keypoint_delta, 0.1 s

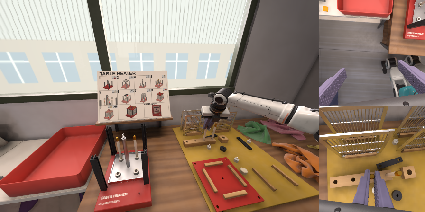R 296 388 558, 4 91 41, 99 0 -10, 11. L -418 136 82, 0 100 0, 94 0 35, 128. Base. Head -21 24. Camera 530, 0 40 92, 100 0 0

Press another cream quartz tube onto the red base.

R500500500511500499489500501 L500500500 B500500500
